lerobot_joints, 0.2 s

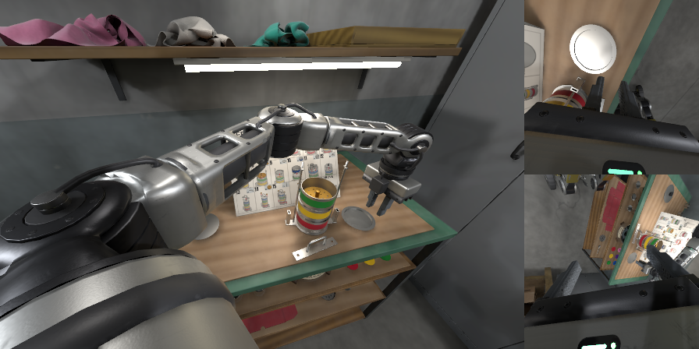R joints 141 89 -84 125 -35 103 -127, 223 -260 1268, 11 52 -85, -13 85 50, 110. L joints 91 18 -98 59 -86 81 21, 578 115 986, 5 -2 -100, -34 -94 0, 26. Torso joints 464. Base. Head 49 35. Camera 98 66 1354, 54 61 -58, 75 -66 0
{"right_j1.pos": 140.9, "right_j2.pos": 88.8, "right_j3.pos": -84.3, "right_j4.pos": 124.6, "right_j5.pos": -35.1, "right_j6.pos": 102.9, "right_j7.pos": -126.7, "right_grip.pos": 100, "left_j1.pos": 91.3, "left_j2.pos": 17.6, "left_j3.pos": -98.0, "left_j4.pos": 59.1, "left_j5.pos": -85.9, "left_j6.pos": 81.4, "left_j7.pos": 21.4, "left_grip.pos": 23, "t1.pos": 464.4, "forward.pos": 0.0, "left.pos": 0.0, "turn_left.pos": 0.0, "pan.pos": 48.6, "tilt.pos": 35.5}

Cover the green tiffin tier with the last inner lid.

{"right_j1.pos": 140.9, "right_j2.pos": 88.8, "right_j3.pos": -84.3, "right_j4.pos": 124.6, "right_j5.pos": -35.1, "right_j6.pos": 102.9, "right_j7.pos": -126.7, "right_grip.pos": 100, "left_j1.pos": 88.3, "left_j2.pos": 11.6, "left_j3.pos": -98.3, "left_j4.pos": 47.8, "left_j5.pos": -85.5, "left_j6.pos": 81.7, "left_j7.pos": 10.1, "left_grip.pos": 23, "t1.pos": 464.5, "forward.pos": 0.0, "left.pos": 0.0, "turn_left.pos": 0.0, "pan.pos": 48.5, "tilt.pos": 35.5}
